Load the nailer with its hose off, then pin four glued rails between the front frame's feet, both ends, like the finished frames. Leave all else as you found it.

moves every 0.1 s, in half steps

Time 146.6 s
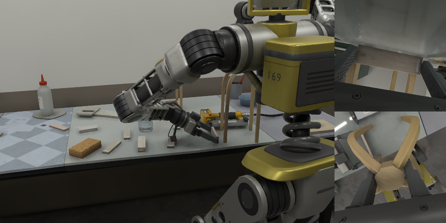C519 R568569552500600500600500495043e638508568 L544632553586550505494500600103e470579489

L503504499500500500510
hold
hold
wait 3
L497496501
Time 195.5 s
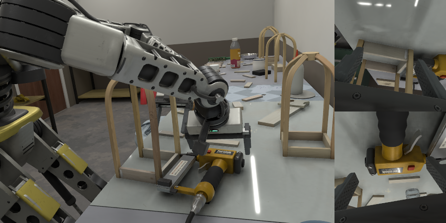C517 R526572401516586549403506522110e461495339 L495574445476581447590498457085e470505531

R494436492470444494460e518450520 L532510632538512466500
R494438490466438494500e522452526 L530514636544512464500
R494436490466438494500e518448530 L530512636544512464500
R494438488466438494500 L530512636546514466500
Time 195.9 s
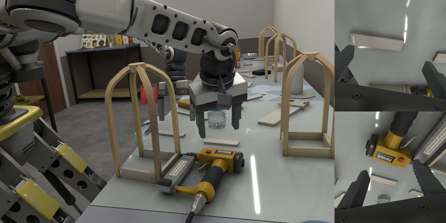C517 R524558399503595531403511476070e465484344 L501576474496597475584490447110e465495541

R496436488466438494500 L530510636546514468500
R496434490468438494500 L530506636548514468500e472474532
R492436494470438494500 L530508636548514470500e474478528
R482436500478434494500 L530504630548514470500
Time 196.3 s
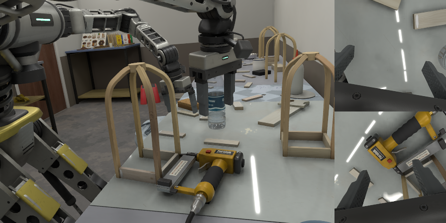C517 R523544397499600508425504434070e467474350 L508578503518598508576491435110e458490548

R472436504484432494500 L528504622546512474500
R464436510492430496500 L522500598538510478500
R458438516496430500500e484466488 L516500572528506484500
R454440518500430500500e484466488 L508500536516504492500
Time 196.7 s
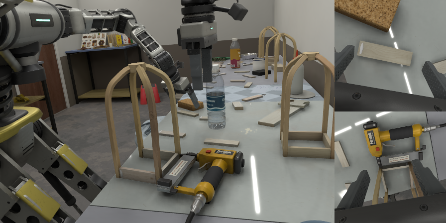C517 R516530399500600500469500405070e464467348 L512578525535588533570499428110e454490552

R454440520500430500500 L504500512
R452444518500430502500 L500502500
R450446520500430502500
R446458524500430500500
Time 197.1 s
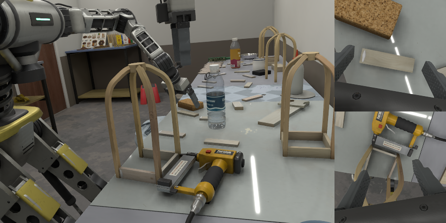C517 R505518403500600500521500402070e461462346 L513578526536587535569500428110e454490552

R442474526500430500500e490486494
R436490530500430502500e494492496
R432500532500430502500e498496500
R434506532500432500500
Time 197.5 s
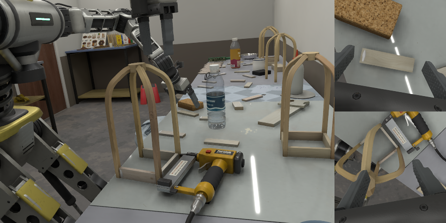C517 R492514409500600500567500426070e459460344 L513578526536587535569500428110e454490552

R438506532500438500500
R450506526500452502500
R466504518500466502500
R482502508500482500500
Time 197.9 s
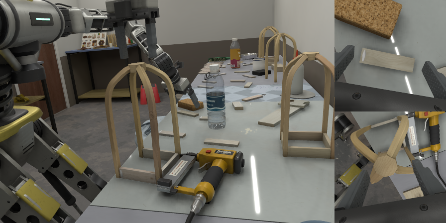C517 R481515414500600500590500456070e460461345 L513578526536587535569500428110e454490552

hold
R500500500
hold
R500504500 L500504500
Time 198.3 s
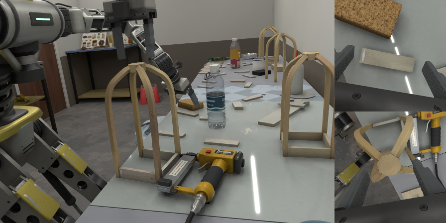C517 R480516415500600500591500458070e460461345 L513579526536587535569500428110e454490552

R500520502 L500520500
R500540504 L500538498
R500548504 L500542498
R500542500500500500460e506514502 L498534500
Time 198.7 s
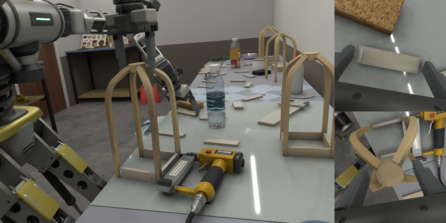C517 R480524415500600500591500458070e461464345 L512586526536587535569500428110e456493550

R500524500500500500460e502504500 L500518500
R500508500500500500460
R500500500500500500460 L500500500
R500500500502500500490 L498500500500498500460
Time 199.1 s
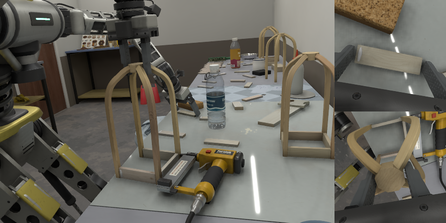C517 R480525415500600500591500458044e462465346 L512587526536587535569500428110e457494550

R500500500502500500490 L500500500500498500460
R500500500500500500490 L500500500500500500460
L500500500500500500490
L500500500500500500490
L500500500500500500490
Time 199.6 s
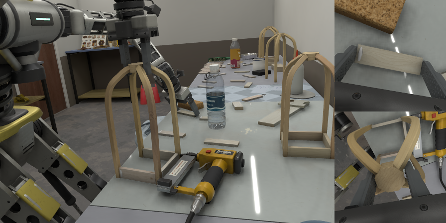C517 R480525415500600500591500458044e462465346 L512587526536587535570500428103e457494550

R498498500
R486490496500506500500
R472482492500512500500 L500496500
R464482488500522500500 L498472494496500502500
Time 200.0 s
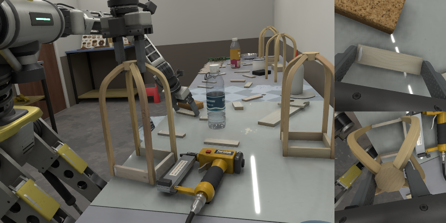C517 R476523414500600500588500452044e460464344 L512586526536587535570500428103e457494550

R462488484500534500500 L494450480490498506500
R472494486500546500500 L484456438472496516500
R484498492500554500500 L470476396452492528500
R494498496500560502500e490484498 L462490372442490534500
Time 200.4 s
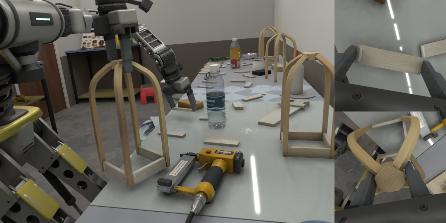C517 R471522411500600500565500424044e457462341 L508579510521597513573493432103e455490551

R498498498500564500500 L460494362440488538500
R500500500500564500500 L460496358442488540500e526518474
R500500500500564500500 L460498358442488542500e528526470
R500500500500564500500 L458498358442488542500e524538470
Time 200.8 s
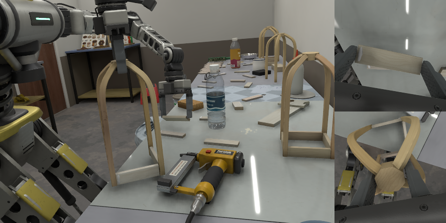C517 R471522411500600500523500403044e456458341 L499578480493595471582489444103e460493546

R500498500500564500500 L460498358442488542500e520552468
R500498500500564500500 L460498360442488542500
R502500500500564500500 L462502364442490542500
R502500496500562500500 L464510372446490542500
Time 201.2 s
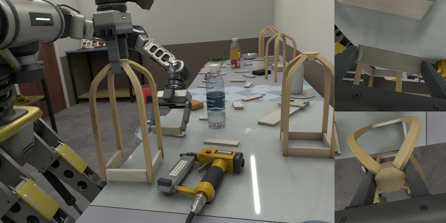C517 R471522411500600500476500403044e455456342 L491577451471569434589494454103e464507538

R502500492500556500500 L466520384452492540500
R500502492500544500500e490488496 L470524410470496526500
R500502494500532500500 L474524440488498510500
R500500496500516500500 L486516470496498502500
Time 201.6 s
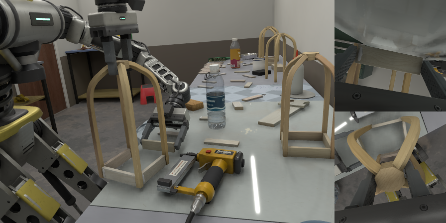C517 R471522410500600500448500415044e453454341 L485582433463550422590500457103e465522527

L494508490
R500498500500500500500
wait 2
R500500500
L502500502
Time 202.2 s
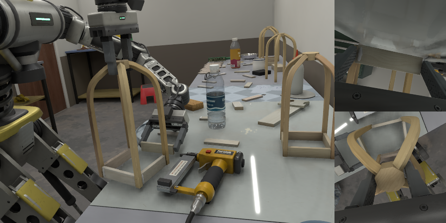C517 R471522410500600500447500415044e453454341 L485582433463550421591500458103e464523526

hold
hold
hold
L496506490
L492512480
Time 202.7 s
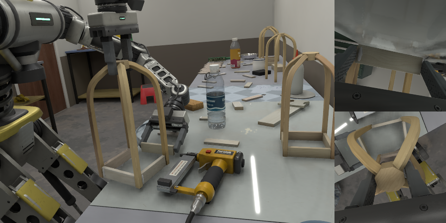C517 R471522410500600500448500415044e453454341 L485583432463550421591500458103e464523526

L490516480
L494516488
L496512496
L498504498500500500510
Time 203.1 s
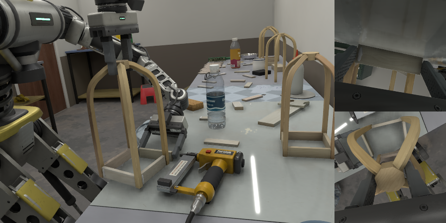C517 R471522410500600500448500415044e453454341 L484586430463550421591500458103e464525523

hold
hold
hold
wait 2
L502498504
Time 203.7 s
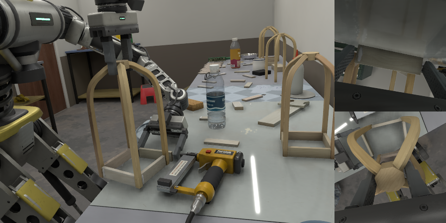C517 R471522410500600500448500415044e453454341 L484586429463550421591500458110e464525523

L510484516504500498500
L518468524510500496500
L518466506526502488500e534434504
L512472482540502482500
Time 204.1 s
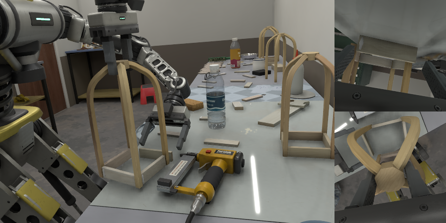C517 R471522410500600500448500415044e453454341 L487580431466562429590500457110e468518525

L510476476538500482500
L508484484530498486460
L504492492516500492460
L500498496506500496460
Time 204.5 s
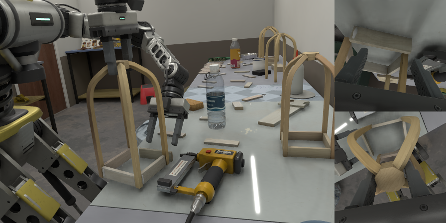C517 R471522409500600500448500415044e453454341 L488577428472577442590500457055e475505519

L500500500500500500460
hold
L500500500
hold
hold
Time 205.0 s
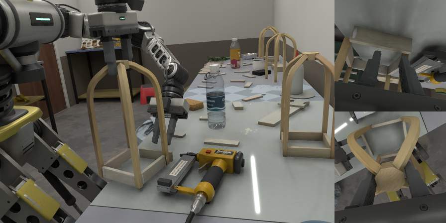C517 R471522410500600500448500415044e453454341 L488577428472576442590500457030e475505519

R506500514
R514500526
R518500526
R516500518
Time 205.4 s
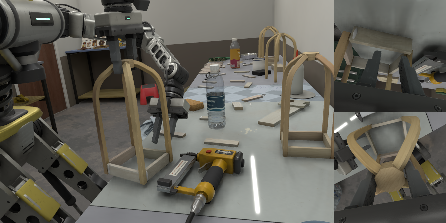C517 R474523414499600500447500415044e456454345 L488577428472576442590500457030e475505519

R514498508500498498500
R514498502500496498500
R510500500500494500500
R508500500500492500500
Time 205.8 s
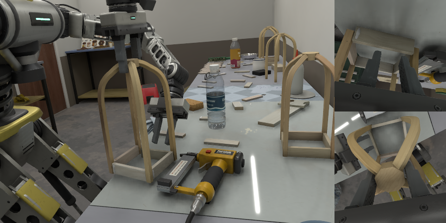C517 R476523415500600500451500413044e457454346 L488577428472576442590500457030e475505519

R506500500500492500500
R506500502500492500500
R508500502500492500500
R508502500500492500500
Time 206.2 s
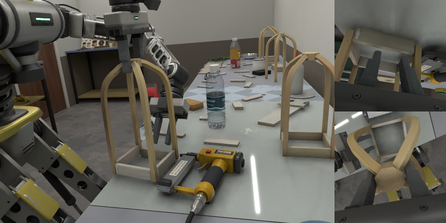C517 R478523415500600500456500410044e458455347 L488577428472576442590500457030e475505519

R510504498
R510508496
R508512496 L496506492
R504512498 L492512486
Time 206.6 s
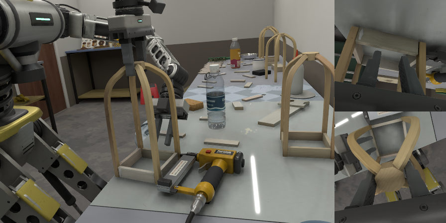C517 R480525414500600500457500410044e459456346 L488578427472576442590500457030e475505519

R502508498 L492516486
R500502500500500500526 L496514492
R500502500 L500514498
L502512502
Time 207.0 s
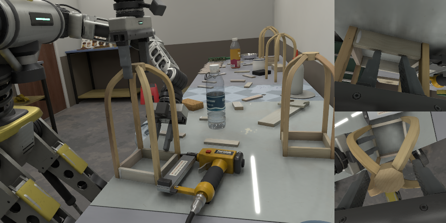C517 R480526414500600500457500410070e459457346 L487580426472576441590500457030e475507517

L502512502
R502496500
R502472498
R506448498502504500540e484476496
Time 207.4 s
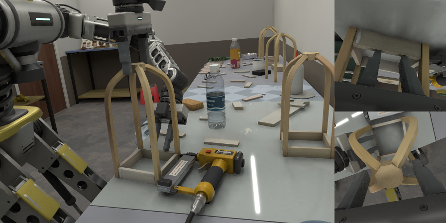C517 R480522414500600500457500410075e458456346 L487580426472576441590500457030e475507517

R528448490508522498500 L502512502
R552460480516542498500 L504512500
R570478470524556500500 L506512500
R580490468526562500500 L506512500
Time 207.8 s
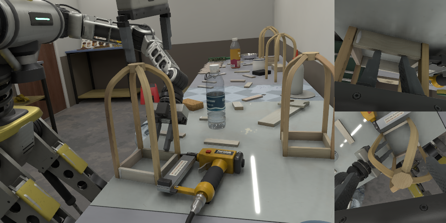C517 R491514410503599514430512429110e454456341 L487580426472576441590500457030e475508517

R584508468526564500500
R584524470528564502500e492528474
R582550470530562504500e498536478
R580574472530560508500
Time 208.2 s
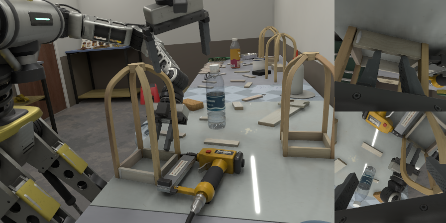C517 R509521403511595531406520472110e453462335 L487580426472576441590500457030e475508517

R578592474530556510500
R572600478528552510500
R558610484526546510500
R542616492522540510500e518562506
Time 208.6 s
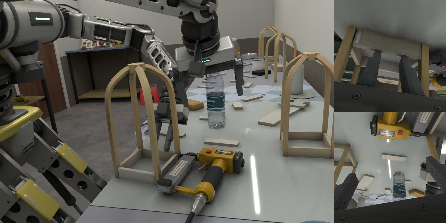C517 R523543399517588544402513512110e456476334 L487580426472576441590500457030e475508517

R526622500518532508500e514558508
R514624506516524506500e514564510
R506620508514518506500
R502608508510516506500
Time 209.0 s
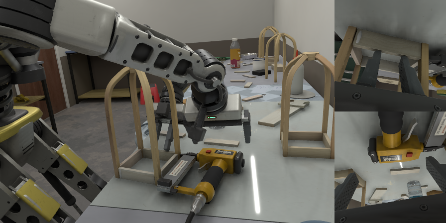C517 R526569400521584551405505531110e459490336 L487580426472576441590500457030e475508517

R502586506506510504500
R500566504
R500552500
R500544500
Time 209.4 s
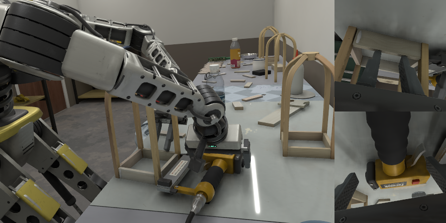C517 R526582400521583551406503533110e460500339 L487580426472576441590500457030e475508517

R502528500
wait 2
R500500500
L504512500
R498500504
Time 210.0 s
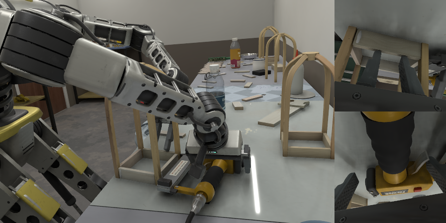C517 R526585400521583551406503533110e461503340 L487580426472576441590500457030e475508517

R496500506500500500481 L506512500
R498502506
R498502502500496500487
hold
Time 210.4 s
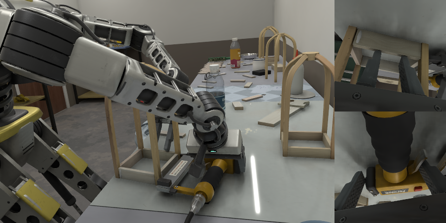C517 R526584401522583551406504534086e461503340 L487580426471576441590501457030e475508517

R494502506500494502500
hold
hold
R494502506502498500490 L504512500
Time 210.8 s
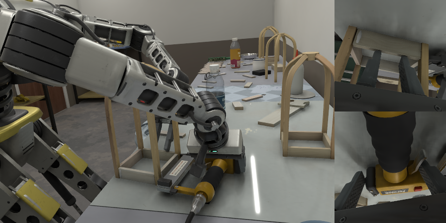C517 R526585401521583551406504533086e461503341 L487580426471576441590501457030e475508517

R496502506502502500510 L502510502
R494502506502504500505 L504502506502498498500
R498498500500502500516 L506490512
R498478500 L516476536
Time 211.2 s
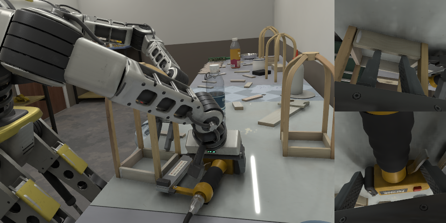C517 R525585401522583551406503535096e460502340 L488580427472576442590500457030e475507518

R500456500498500500500e504464494 L528462558500502498540
R494448504490502504500 L532444568502510492500
R486454514480504512500 L530424564504522486500
R474468528470508518500 L520400542508536476500e500428522
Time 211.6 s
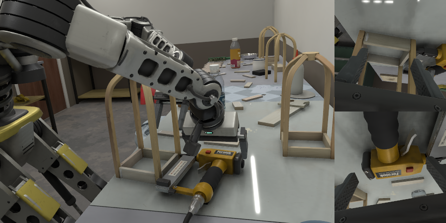C517 R524575403519587545407502536110e463492341 L494568440473579445587496450070e473499527

R470482536462512522478 L508384518510546470500e506416504
R472490530464512518500 L500378506510550468500e506416490
R480494520472510512500 L500380502510550466500e504418486
R490498510486506506500 L500378498510552466500
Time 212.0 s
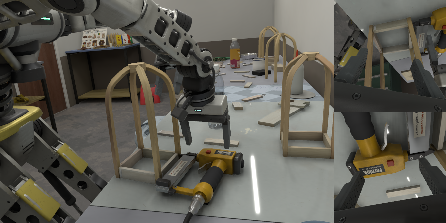C517 R518572409510597521410501543088e470479354 L495542443476589460561482423070e474481527

L496380494510554466500
R500500500500500502500 L490392480512556468500
L482408464514560468500
L470434442516562472500
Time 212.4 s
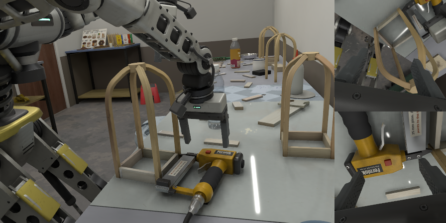C517 R518572409509598519410500543088e470479356 L493519439486596477519480404070e475467519

L458458422516562476500e508450400
L450482408518560478500
L450498408518554480500
L462512430514546486500
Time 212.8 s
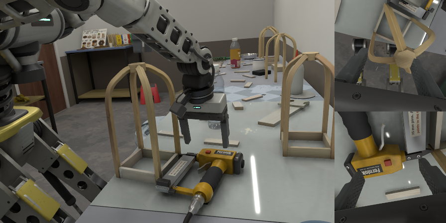C517 R518572409509598519410500543088e470479356 L483513420496600495473494404070e476458495

L476516458510534492500
L490512482506518496500
hold
hold
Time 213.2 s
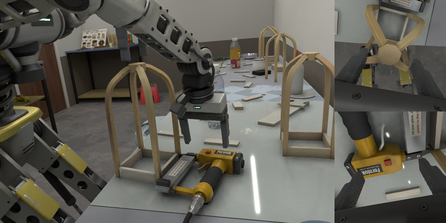C517 R518572409509598519410500543088e470479356 L480515415500600500457500410070e475459486

hold
L500522502500502500500
L500542502
L500548502
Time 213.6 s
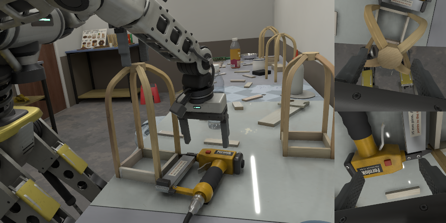C517 R518572409509598519410500543088e470479356 L480520415500600500457500410070e476461487

L500542502
L500526502
hold
hold
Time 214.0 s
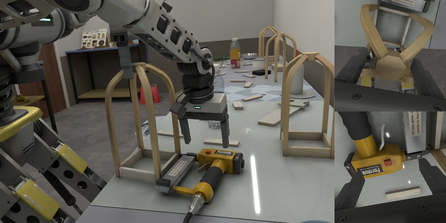C517 R518572409509598519410500543088e470479356 L480526415500600500457500410070e477463487

L500500500500500500460
L500500500500500500460
L500500500500500500460
L500500500500500500490
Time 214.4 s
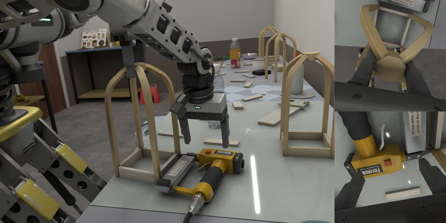C517 R518572409509598519410500543088e470479356 L480526415500600500457500410043e477463487

L500500500500500500490
L500500500500500500490
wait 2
L500498502
L496488514
L494478532
L508482554e498484554
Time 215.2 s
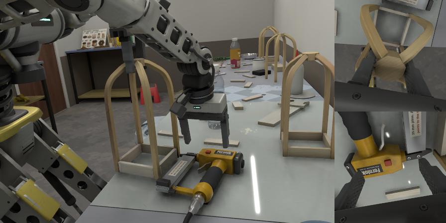C517 R518572409509598519410500543088e470479356 L479523420500600500456500410043e477462490

L526492570e498492568
L536498578500502500500e498504576
L536500578e496510572
L534502568e494508558
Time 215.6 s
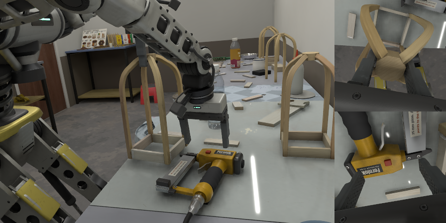C517 R518572409509598519410500543088e470479356 L486523436500600500456500410043e476462506

L534504552e494508544
L528508528e498508522
L522510510e500504506
L514508498
